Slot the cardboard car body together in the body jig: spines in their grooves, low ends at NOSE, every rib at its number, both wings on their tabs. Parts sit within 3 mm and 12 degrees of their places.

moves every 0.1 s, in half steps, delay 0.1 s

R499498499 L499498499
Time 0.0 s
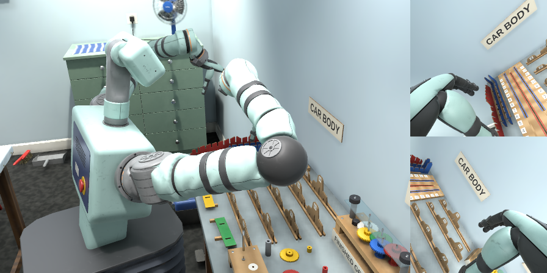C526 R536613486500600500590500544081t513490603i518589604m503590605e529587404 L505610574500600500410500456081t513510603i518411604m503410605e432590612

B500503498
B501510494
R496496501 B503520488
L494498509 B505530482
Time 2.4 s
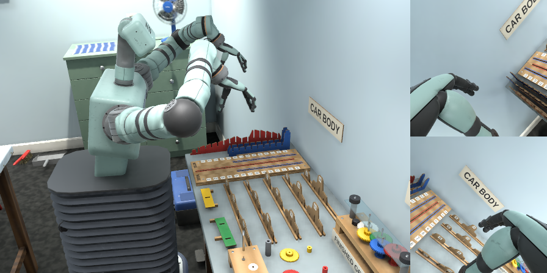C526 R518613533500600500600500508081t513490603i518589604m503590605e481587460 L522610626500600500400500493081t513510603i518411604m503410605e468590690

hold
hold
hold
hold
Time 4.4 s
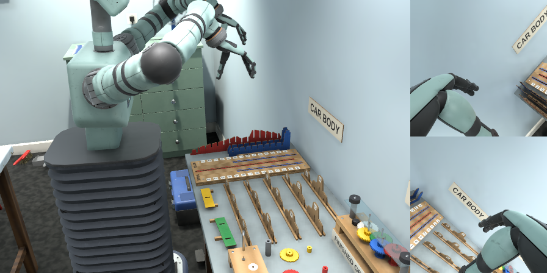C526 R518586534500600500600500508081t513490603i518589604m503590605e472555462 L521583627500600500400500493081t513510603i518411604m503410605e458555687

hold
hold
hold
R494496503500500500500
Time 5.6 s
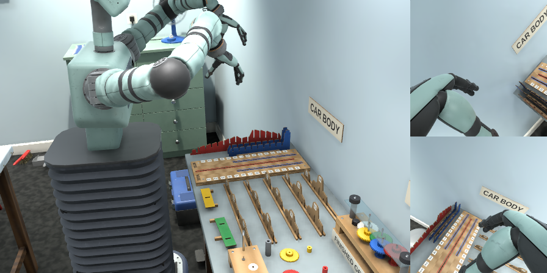C526 R508593553469585543595528513081t513490603i518589604m503590605e476564461 L522584627500600500400500492081t513510603i518411604m503410605e458555687

R447466577585522579500e508572489
R458440562589528594500e501580484
R480416540592532609500e496588484
R514402511595538623500e487592484
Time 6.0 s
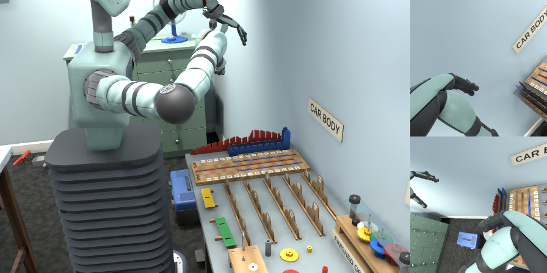C526 R497581570449513585566569530081t513490603i518589604m503590605e478578459 L522583627500600500400500492081t513510603i518411604m503410605e458556687

R551404477597540635500e477596483
R587422437598540645500
R616456401598538651500
R631504368601536654500
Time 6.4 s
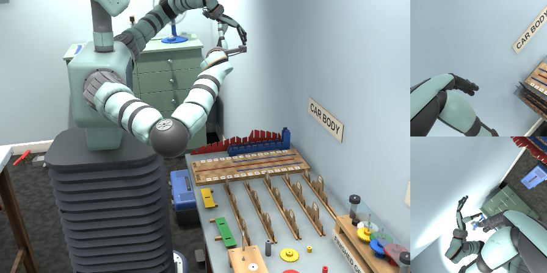C526 R510562564501432573508573568081t513490603i518589604m503590605e473598455 L522583627500600499400500492081t513510603i518411604m503410605e458555687

R629556347602538652500
R610604336602538647500
R577642337601538637500
R539668347597542627500e417566493
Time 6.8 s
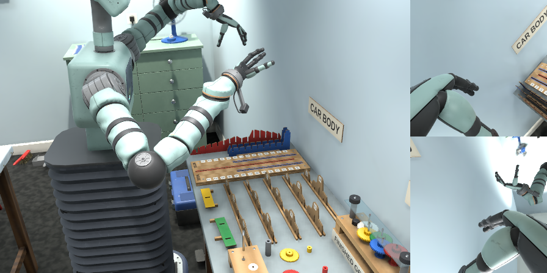C526 R543578525595470503492485599081t513490603i518589604m503590605e459615451 L522583627500600499400500492081t513510603i518411604m503410605e458555687

R501678363591544618500e417556496
R467674383582544607500e418542498
R442658403573544594500e422532499
R425636423564544583500e428522499
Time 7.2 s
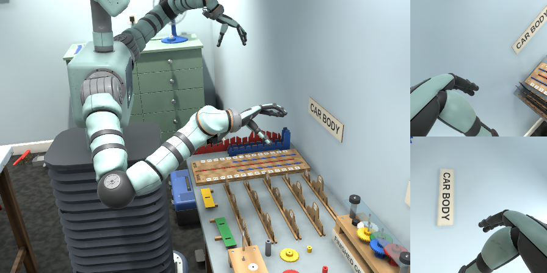C526 R541619496579559483554447565081t513490603i518589604m503590605e439627448 L522583627500600500400500492081t513510603i518411604m503410605e458555687

R419614440553540572500e436514499
R422588454541536561500e446508500
R429566466533530549500e458504500
R443546478523522537500e467500499
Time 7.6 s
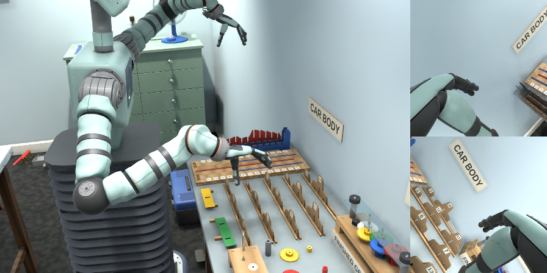C526 R523644483535593497591467526081t513490603i518589604m503590605e424630448 L522583627500600500400500492081t513510603i518411604m503410605e458556687

R460528486516514524500e480498500
R479510493507508513500e492498500
R493502499
hold
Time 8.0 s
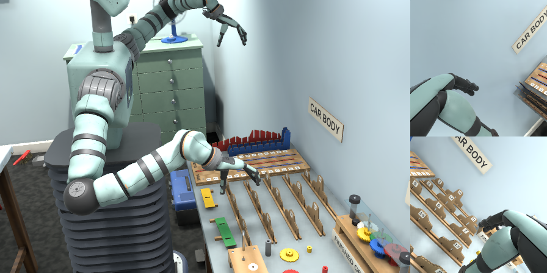C526 R516650481520598503597479515081t513490603i518589604m503590605e419631448 L522583627500600500400500492081t513510603i518411604m503410605e458555687

hold
hold
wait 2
R496494501
R496492501
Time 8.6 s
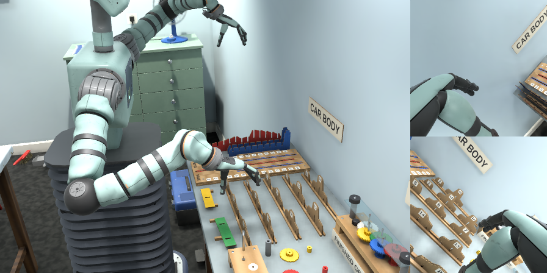C526 R516650481520598503597479515081t513490603i518589604m503590605e419630448 L522583627500600500400500492081t513510603i518411604m503410605e458555687

hold
hold
L500516494500510500500t500499500i500501500m500501500
L503538489500520500500t500494501i500506501m500507500
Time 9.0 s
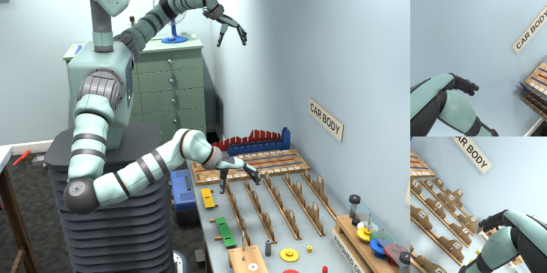C526 R516650481520598503597479515081t513490603i518589604m503590605e419630448 L522584627500600500400500494081t513510603i518411604m503410605e458555687

L506556483500528500500t500488501i500511501m500512500
L508566480500534500500t500485501i500514501m500512500
L508572480499536499500t500488500i500512500m500512500
L508572477499536499500t500489500i500511500m500512500
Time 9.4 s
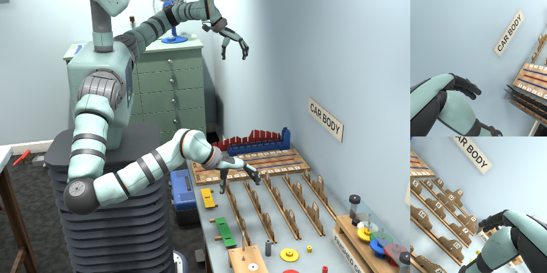C526 R516650481520598503597479515081t513490603i518589604m503590605e419630448 L524597622499600500401499516060t513497605i518425606m503423605e461563688

L507572476500536500500t500488500i500511500m500512500
L508572477500538500500t500488500i500512500m500512500
L508572477499538499500t500489500i500512500m500512500
L507572479499536499500t500490500i500512500m500512500
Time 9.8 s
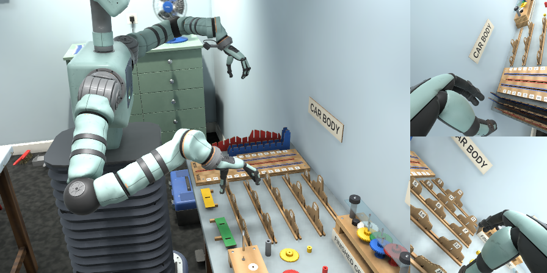C526 R516650481520598503597479515081t513490603i518589604m503590605e419630448 L526614617500600500410499544032t513483605i518439606m504438605e464575689

L507572479500536500500t500491500i500506500m500505500
L508570477500536500500t500496500i500504500m500505500
L508570477499536499500t500500499m500501500
L508572477499538499500t500495498i500505498m500504499
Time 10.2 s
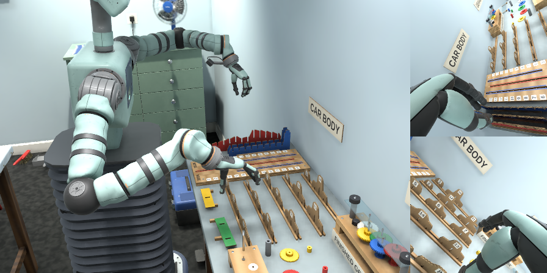C526 R516650481520598503597479515081t513490603i518589604m503590605e419630448 L529631612499600500426499567015t513475605i518447606m504447606e468587687

L508572477501538499500t500498500i500501500m500501500
L508572477501536499500i500499500
L508572477500536500500
L508570477500536500500
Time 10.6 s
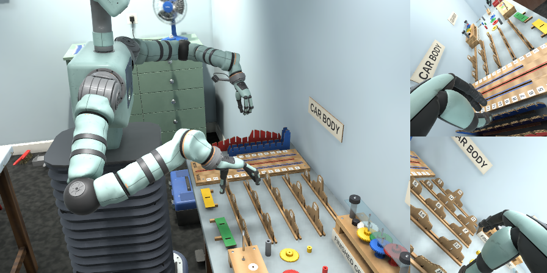C526 R516650481520598503597479515081t513490603i518589604m503590605e419630448 L531646607500600500445500584011t513473604i518449605m504448605e471600682

L507570476500538497500
L507570479500536497500
L507568482500532500500
L506560483500528500500
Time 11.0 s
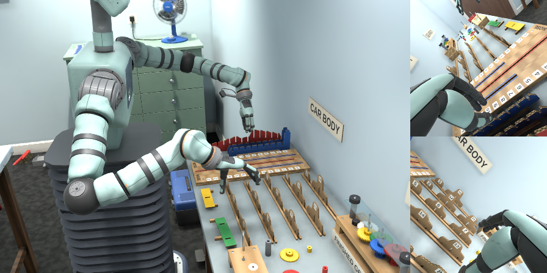C526 R516650481520598503597479515081t513490603i518589604m503590605e419630448 L533664601500600500473500596012t513473605i518448605m504448605e475611673

L501546490500518497500
L500532497
L499514501501502499500
L497502503
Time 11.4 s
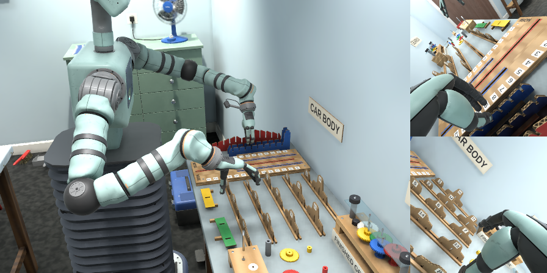C526 R516650481520598503597479515081t513490603i518589604m503590605e419630448 L534674599500600500485500599012t513473605i518448605m504448605e476618666

hold
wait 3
L499494501
L497494503
hold
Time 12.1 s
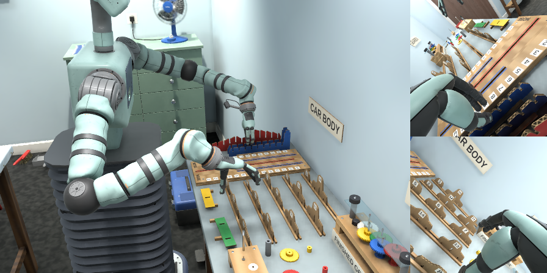C526 R516650481520598503597479515081t513490603i518589604m503590605e419630448 L534675599500600501485499599012t513473605i518448605m504448605e476618666

hold
L497512500497500500500
L497526497
L497526497
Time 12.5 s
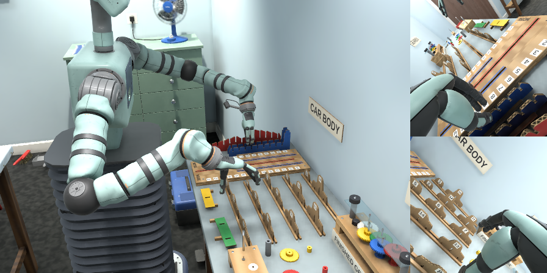C526 R516650481520598503597479515081t513490603i518589604m503590605e419630448 L534675599500600500485500599012t513473605i518448605m504448605e476619666

L497520500t500497500i500503500m500503500
L497512503500500500500t500495500i500505500m500505500
Lt500495500i500505500m500506500
Lt500495500i500506500m500506500
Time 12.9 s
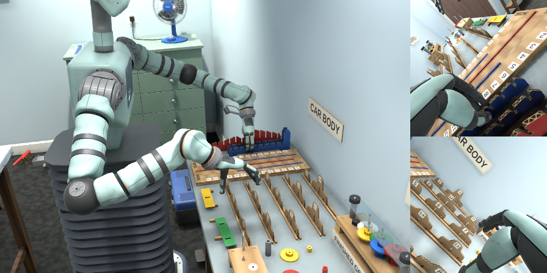C526 R516650481520598503597479515081t513490603i518589604m503590605e419630448 L534681599500600499485501599007t513471605i518450606m504451606e475622664

Lt500495500i500506500m500506500
Lt500498499i500502499m500501499
Lt501493497i500503498m500502498
Lt501489495i499505496m500503497
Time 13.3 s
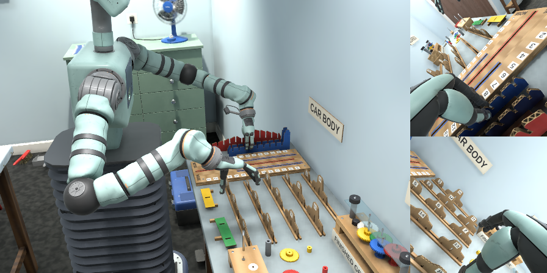C526 R516650481520598503597479515081t513490603i518589604m503590605e419630448 L534681599500600499485501599001t513469605i518455606m503455606e475622664

L499494499t501487495
L499472496t501487496i499507497m500504499
L500454489
L504458456499500499500t501489497i500508497m501506498
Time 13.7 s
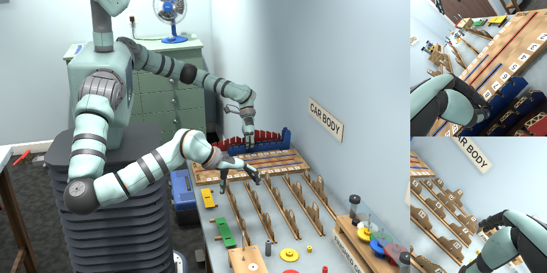C526 R516650481520598503597479515081t513490603i518589604m503590605e419630448 L534678598500600500485500599000t513467604i517454605m503454605e476621664

L510470422497500497500
L514484407
R499498501 L512494405497500497500
L510496414
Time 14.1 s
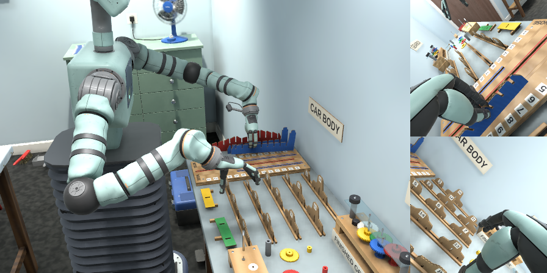C526 R516650481520598503597479515081t513490603i518589604m503590605e419630448 L537672584501600498485502599000t513467605i518455605m504455606e481619655

L508496429497498497500
L505496449
L501496467497500497500
L499498484
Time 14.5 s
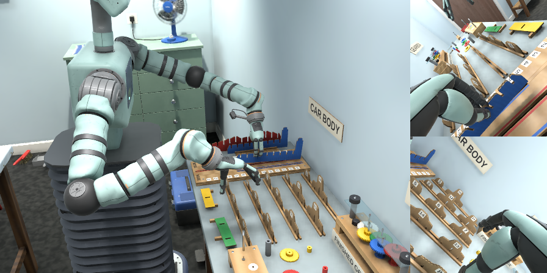C526 R516650481520598503597479515081t513490603i518589604m503590605e419630448 L539672568502600497484503599000t513467605i518455605m504455606e485619641

hold
hold
hold
L496500501500502497500
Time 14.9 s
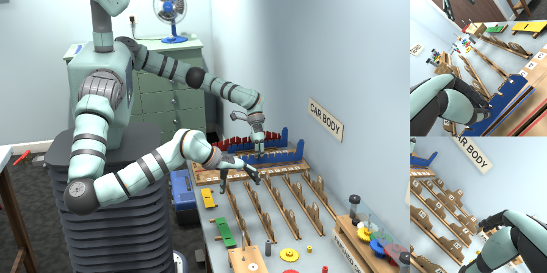C526 R516650481520598503597479515081t513490603i518589604m503590605e419630448 L539672565503600496485504599000t513467605i518455605m504455606e485619640

L496506501500504494500
L496506501499502493500e500502503
L496504501499502496500
L497504503
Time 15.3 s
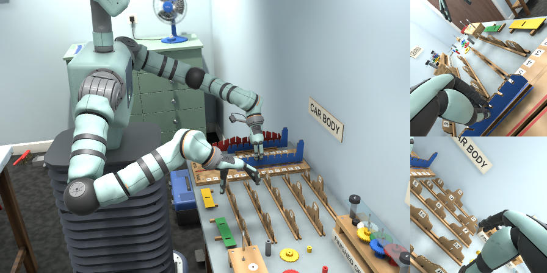C526 R516650481520598503597479515081t513490603i518589604m503590605e419630448 L539674565506600496486505599000t513467605i518455605m504455606e484620640

L499506501
L499508501
L499506501
L501502501
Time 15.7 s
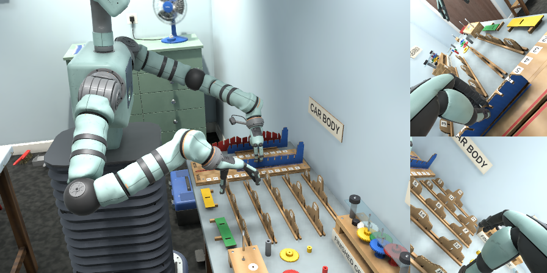C526 R516650481520598503597479515081t513490603i518589604m503590605e419630448 L539676565506600496487505599000t513467605i518455605m504455606e484621640

L501502501
L499504501500500497500
L497506503
L494506503500500497500
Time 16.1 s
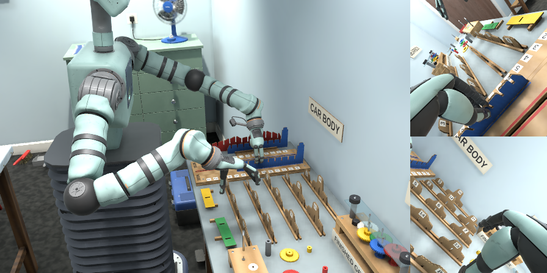C526 R516650481520598503597479515081t513490603i518589604m503590605e419630448 L540678565507600496487505599000t513467605i518455605m504455606e484621639

L492504500501500496500
L493502501
L496500501499500499500
L499498501
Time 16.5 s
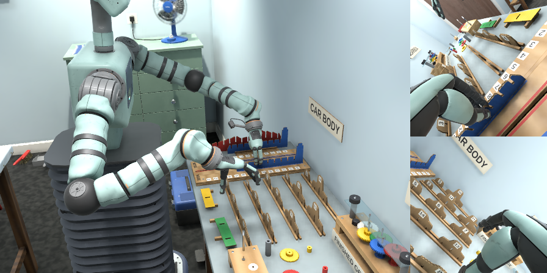C526 R516650481520598503597479515081t513490603i518589604m503590605e419630448 L539679565509599496487505599000t513467605i518455605m504455606e483622640

L499498501
hold
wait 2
Lt501494498i499504499m500503499
Lt499500500i500501500m500501500
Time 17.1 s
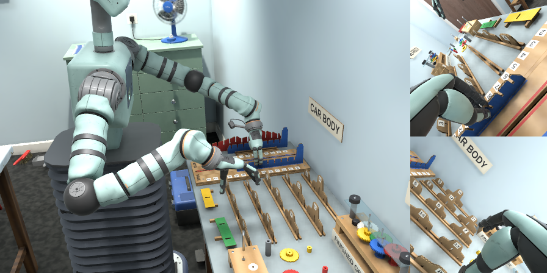C526 R516650481520598503597479515081t513490603i518589604m503590605e419630448 L539679565509599496487506599000t513467605i518455605m504455606e483622640

Lt500501500i500499500m500499500
Lt500502500i500498500m500498500
Lt500502500i500498500m500497500
Lt500503500i500497500m500497500
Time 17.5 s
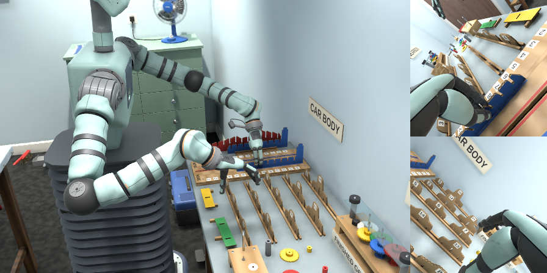C526 R516650481520598503597479515081t513490603i518589604m503590605e419630448 L539679565510599496487506599003t513469605i518453606m504454606e483622640

L499496501t500504499i500496499m500495499
L499492501
L497476506t500502500
L496460513503500500500m500499500
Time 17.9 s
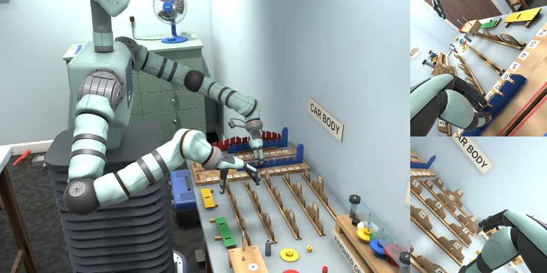C526 R516650481520598503597479515081t513490603i518589604m503590605e419630448 L539678565509599496487505599011t513473604i518449605m504448605e483622640

L492464542507498504500
L489478574510498507500
L488490589513498507500
L486498593514498508500
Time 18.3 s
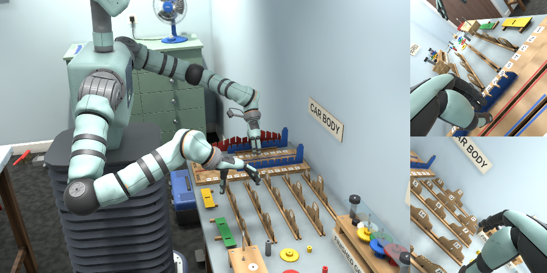C526 R516650481520598503597479515081t513490603i518589604m503590605e419630448 L538673574507600500486500599012t513473605i518449605m504448605e483618648

L486502591514498508500
L486502588514498508500
L488502578513498507500
L489502565511500506500e492482531
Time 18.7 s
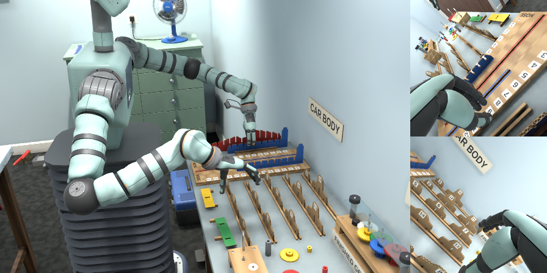C526 R516650481520598503597479515081t513490603i518589604m503590605e419630448 L535673596501599512485488598012t513473605i518449605m504448605e480615661

L492502545507500504500
L494502528504500504500
L496502516
hold
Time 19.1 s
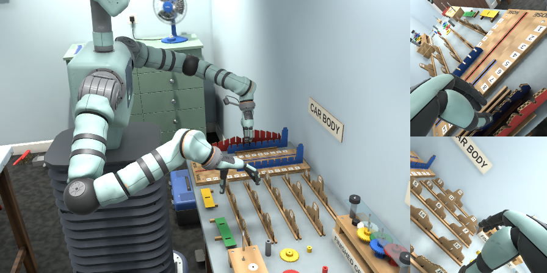C526 R516650481520598503597479515081t513490603i518589604m503590605e419630448 L533674605497599517485483597012t513473605i518449605m504448605e479613666

hold
hold
hold
L499512501
L499526501500498500500
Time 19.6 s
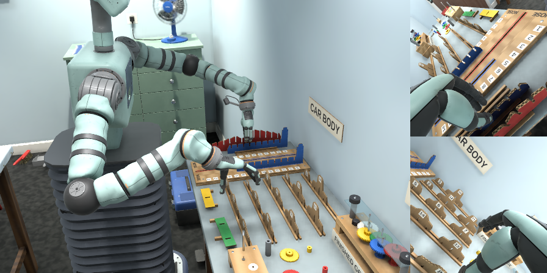C526 R516650481520598503597479515081t513490603i518589604m503590605e419630448 L533674605497598517485483597012t513473605i518449605m504448605e478613666

L499528501
L497522506t500496500i500501501m500503500
L497510506t500494500i500503501m500505500
L499500501t500494500i500504500m500505500
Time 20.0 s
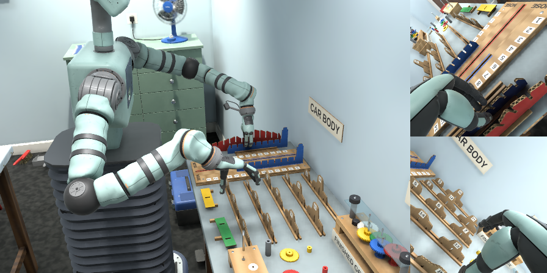C526 R516650481520598503597479515081t513490603i518589604m503590605e419630448 L533680605497598517484482597011t513473605i518449605m504448605e478616665

Lt500494500i500506500m500505500
Lt500494500i500506500m500505500
Lt500499499i500506499m500501499
Lt501494497i499503498m500502498
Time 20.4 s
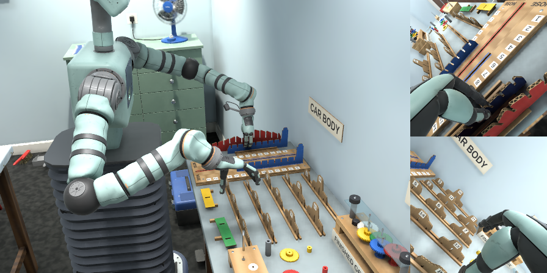C526 R516650481520598503597479515081t513490603i518589604m503590605e419630448 L533681605497598517484483597001t513468606i518453606m504454606e478616665

Lt501489495i499504497m500502498
L497494500t501485495i499505497m500503499
L499474496499500499500t501488496i499507498
L500456486494500497500i499507497m500504498
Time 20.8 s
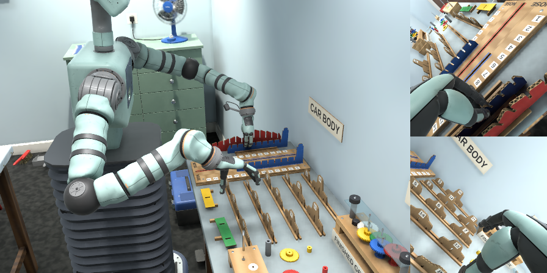C526 R516650481520598503597479515081t513490603i518589604m503590605e419630448 L533681605497598517484483597000t513466604i518454605m504453605e478616665

L504460453487500496500m500505497
L510472425480500494500i500508497
L511484421479500496500
L508492429480502497500
